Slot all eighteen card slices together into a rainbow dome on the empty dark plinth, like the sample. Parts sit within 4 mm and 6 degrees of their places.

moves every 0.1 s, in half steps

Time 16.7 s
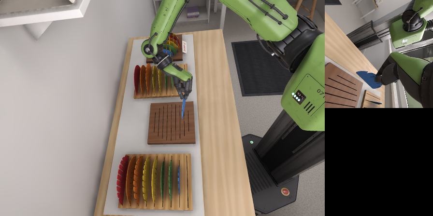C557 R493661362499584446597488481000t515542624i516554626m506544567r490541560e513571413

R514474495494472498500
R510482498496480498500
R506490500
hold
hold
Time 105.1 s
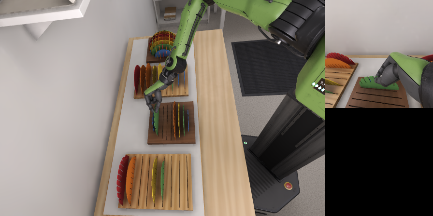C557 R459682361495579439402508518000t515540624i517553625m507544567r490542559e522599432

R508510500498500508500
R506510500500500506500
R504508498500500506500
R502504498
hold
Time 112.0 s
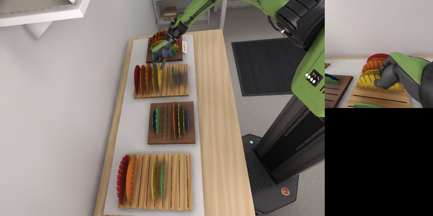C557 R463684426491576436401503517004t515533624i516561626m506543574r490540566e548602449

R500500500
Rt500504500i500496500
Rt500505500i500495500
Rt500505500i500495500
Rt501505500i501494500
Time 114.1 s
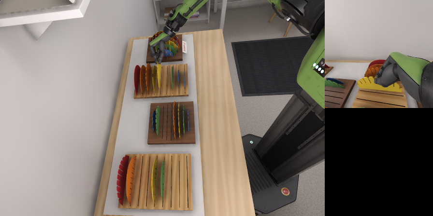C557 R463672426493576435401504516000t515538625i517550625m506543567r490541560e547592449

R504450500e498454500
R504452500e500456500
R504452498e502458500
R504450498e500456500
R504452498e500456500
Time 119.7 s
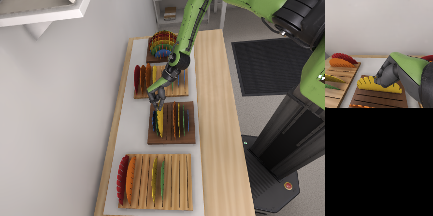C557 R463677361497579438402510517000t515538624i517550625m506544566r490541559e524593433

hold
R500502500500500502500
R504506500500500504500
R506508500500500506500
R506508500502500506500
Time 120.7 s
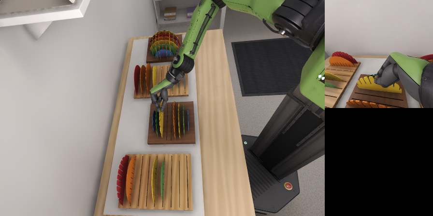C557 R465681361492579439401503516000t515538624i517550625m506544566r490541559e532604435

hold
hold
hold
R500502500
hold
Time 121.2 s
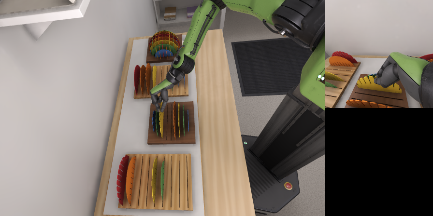C557 R465681361492579439401503516000t515538624i517550625m506544566r490541559e533605435

hold
hold
R500500498502502504500
R502502494504502508500
R502502492502502508500
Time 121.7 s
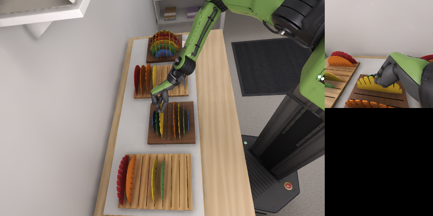C557 R465682361490580440401500517000t516538624i517551625m506544566r490541559e534608435

R502502494
R500502498498500502500
R500504502496500500500
R500508506494500496500
R500508508492500496500t500506499i500499500
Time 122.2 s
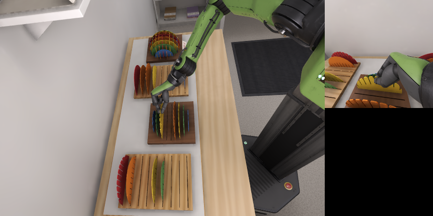C557 R465683361489578438401500517000t515538624i517551625m506544566r490541559e537611435

R500510508494500496500t500502500
R500510506494500496500t500499500i500501500
R500508504t501497499i500501500
R500502502t500496500i499503501
R500494502t500496500i499506502
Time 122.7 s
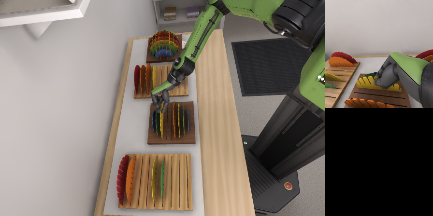C557 R465684362491576435402503517000t516534624i517552626m506544566r490541559e537612435

R500488502502500496500t500493500i498517502m500499504r500499503
R500484500504500494500t500496500i499510500m500499505r500499505
R500482498508502494500t499500500i500504499m500500505r500499505
R500476496514506495500t500503500m500499503r500500504
R498470496518510495500t500503500m500500502
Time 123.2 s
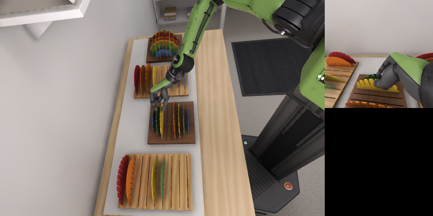C557 R465680362492580440402506520006t515531624i516562626m506544572r490540565e530601435

R488472504516512499500m500500502
R473482515512510504500i500499500
R455500536504502504500
R442512554496494502500
R438514566492492500500
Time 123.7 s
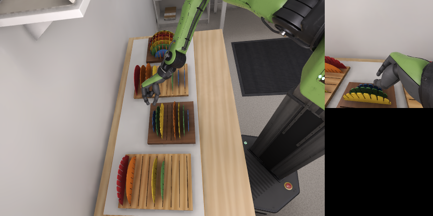C557 R454678371490583445403503523004t515533624i516561626m506543574r490541566e523592433

R443510572492492500500
R449504574494490500500
R455496578494490500500
R463490581494492500500
R471484585492492500500
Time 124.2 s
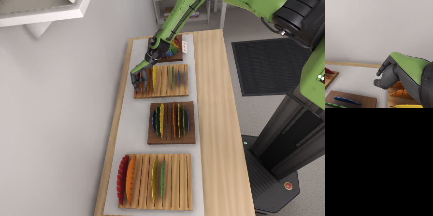C557 R442678391495579439401505515004t515533624i516561626m506543574r490541566e523593433

R479480589492490500500
R487476589492490500500
R495472582494492500500
R501470572494492500500
R504476552
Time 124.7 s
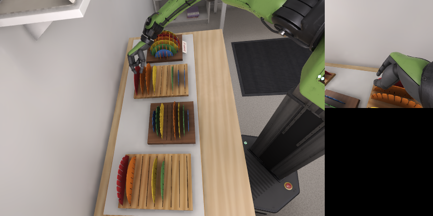C557 R440670413500575434400505506004t515533624i516561626m506543574r490541566e523594433

R505484534498496500500
R505492516
hold
hold
B500500499
B500500490
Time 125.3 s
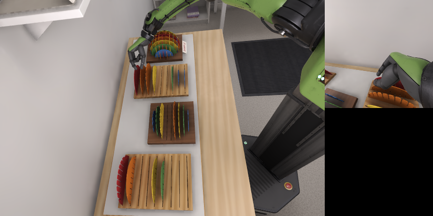C557 R441669417501575434400505505004t515533624i516561626m506543574r490541566e523594433

B500500478
B500500470
R502498504 B500500477
R500498500
hold
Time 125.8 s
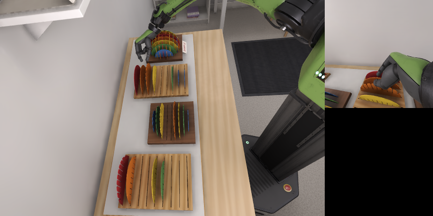C557 R447669429496575434401505512004t515533624i516561626m506543574r490541566e531594439

hold
R500500498
hold
hold
R500504500
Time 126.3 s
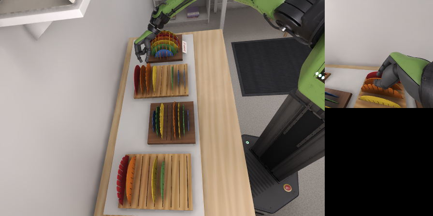C557 R446669428496575434401505512004t515533624i516561626m506543574r490541566e530594438

R500516498e500516500
R500530498e500530500
R500536500e500536500
R498528502e498530500
R498512500
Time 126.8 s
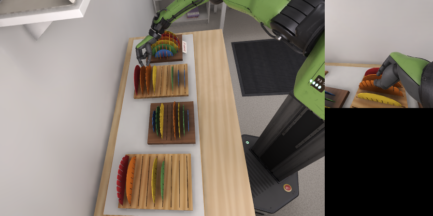C557 R446676428496575434401505512004t515533624i516561626m506543574r490541566e530601438

hold
hold
hold
hold
R504514500502502500500
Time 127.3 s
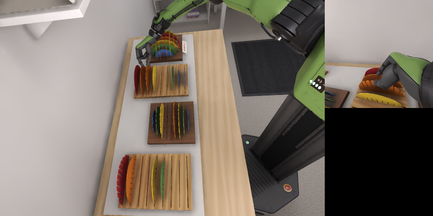C557 R446676427496575434401505512004t515533624i516561626m506543574r490541566e530601438

R508526500504504502500
R508530498504506502500
R504526498504506504500
R502516500
R500506500502502500500
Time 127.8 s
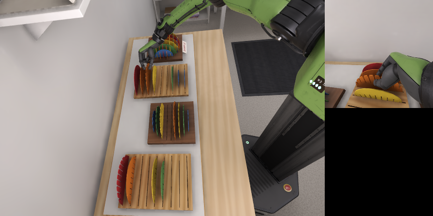C557 R448683427491577437401502517004t515533624i516561626m506543574r490541566e533605439

hold
Rt500504500i500494500
Rt500505500
Rt500505500i501493499
Rt500505500i501494499
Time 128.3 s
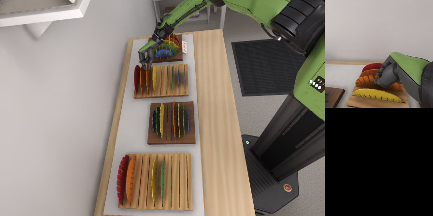C557 R447683427492577437401503517000t515538624i516554626m506543574r490541566e533604439

Rt500504500
Rt500501500i500499500
Rt500505498i501495498m500500499r500500499
Ri501494498m500500497r500500497
Rt500507498i501493498
Rm500500497r500500497
R500492500m500500497r500500497e500494500
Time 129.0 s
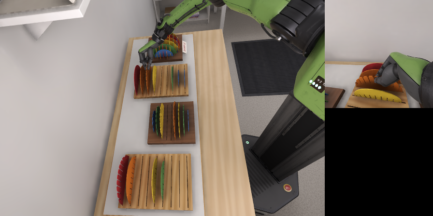C557 R447683427492577437401503517000t515539625i517552626m506544571r490541563e533604439

R500478500m500500497e500480500
R500462498e500464500
R502450498m500500498r500501498e498454500
R504442498e496450498
R504444500e498452500
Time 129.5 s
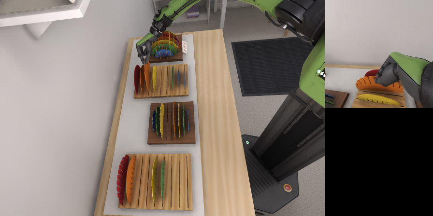C557 R447671427493577437401503516000t515539625i517552626m506544567r490542559e532594439

R502450500e500456500
R504452498e500456500
R504452498e500456500
R504454498e500458500
R504460498e504460500
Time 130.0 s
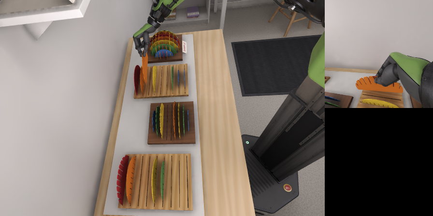C557 R447659427492577437401503516000t515539625i517552626m506544567r490542559e532582439

R504472498e506470502
R502488500
hold
R498500500
hold
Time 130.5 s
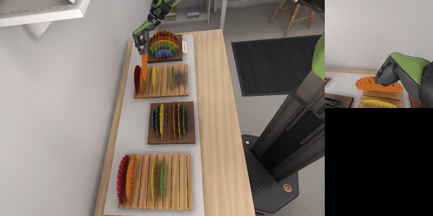C557 R447656427492577437401503517000t515539625i517552626m506544567r490542559e533578439

hold
R497500482
R493502462
R488502436502500498500t502507498
R489502414
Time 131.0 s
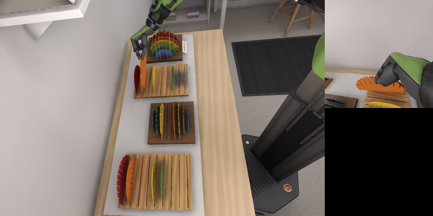C557 R446657417492578438401504517000t515539625i517552626m506544567r490542559e532577439

R494502398502502498500
R502500392502502498500
R514496389502502496500
R524492391502500496500
R532492395502500498500
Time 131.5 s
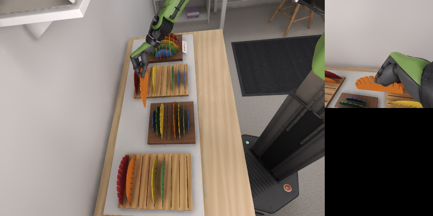C557 R449656389494579439402506518000t516539625i517552626m506544567r490542559e527571437

R540488398502502498500
R548484402502502496500
R557480406502500496500
R557480420502500498500
R554480436502500498500
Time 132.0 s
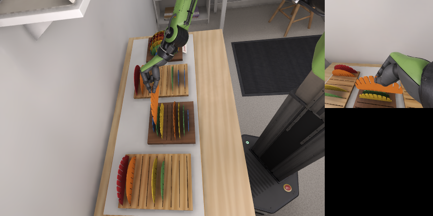C557 R463652365495581441402508520000t516539625i517552626m506544567r490542559e523566435

R542482454
R529488471
R515494485
hold
hold
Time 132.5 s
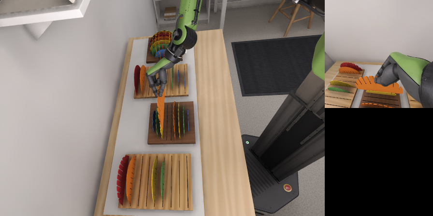C557 R469650359495581441402508519000t516539625i517552626m506544567r490542559e522565435

hold
hold
R500500500
R500508500e498506498
R500522500e498520498
R500538500e498534500
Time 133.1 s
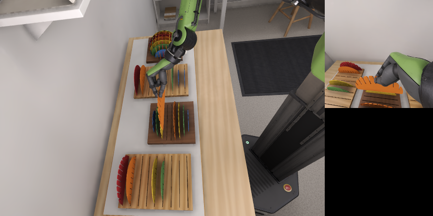C557 R468652360495581441402508519000t516539625i517552626m506544567r490542559e522567435

R500550498e502546502
R500556498e504550502
R500554498e504550502
R498550496e500546500
R498550494e500544500
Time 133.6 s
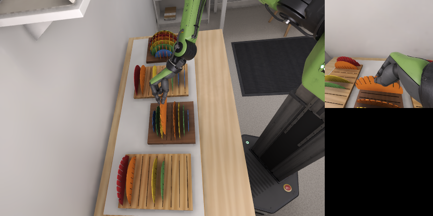C557 R469664360496581441402509519000t516539625i517552626m506544567r490542559e523580435

R498550494e498544500
R498546496e498542498
R498536496e492534494
R498520496e492520496
hold
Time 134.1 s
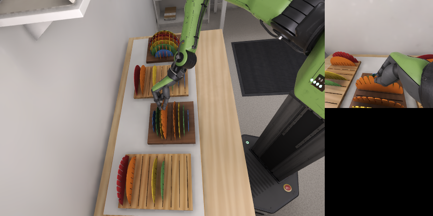C557 R468675360495581441402508519000t516539625i517552626m506544567r490542559e522590434

hold
R502500500
hold
hold
R500506502
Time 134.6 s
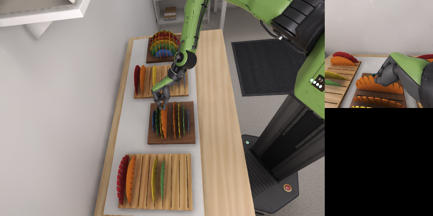C557 R468675360495581441402508519000t516539625i517552626m506544567r490542559e522590435

R498512508496498498500
R502514508494496500500
R508512506496498506500
R510510502500498510500
R510508498500500510500
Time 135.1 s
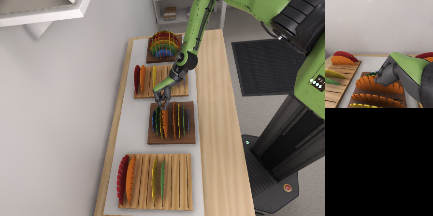C557 R469678361494579439402506517000t516539625i517552626m506544567r490542559e529599438

R508508498500500508500
R506510498500500506500
R504508500500500504500
hold
hold
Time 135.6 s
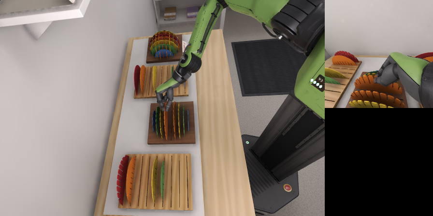C557 R471680361490579439401501517000t516539625i517552626m506544567r490542559e536607440

Rt500506498
hold
R500498500502502498500
R500490500506502496500
R500486498508504498500
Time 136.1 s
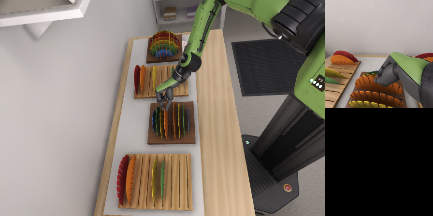C557 R471678361491580441402502518000t516539625i517552626m506544567r490542559e533604439

R500482496508506500500
R502486498506506500500
hold
hold
hold
